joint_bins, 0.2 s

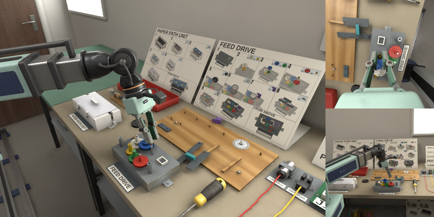R joints 36 95 44 46 -14 -81 -135, 509 -395 107, 6 -33 -94, -98 -18 0, 13. Torso joints 634. Base. Camera 203 -847 512, 54 68 -50, 77 -63 -4

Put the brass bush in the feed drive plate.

128 128 128 128 128 128 128 0 128 128 128 128
